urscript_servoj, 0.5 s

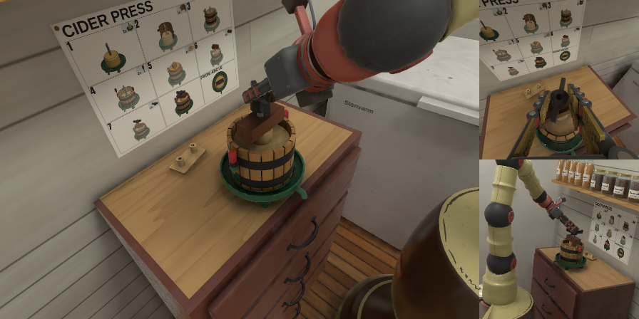R joints -24 -10 15 118 -65 52 -75, 556 20 239, 60 -51 -62, -65 -76 1, 36. Torso joints 71. Camera 405 435 493, 33 -65 -69, -92 -39 -7
servoj([-0.4202, -0.1731, 0.2588, 2.0622, -1.1345, 0.9010, -1.3076])
rq_move(185)
set_torso([0.071])

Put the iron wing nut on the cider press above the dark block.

servoj([-0.4513, -0.0986, 0.2578, 1.9861, -1.0814, 1.0404, -1.2177])
rq_move(209)
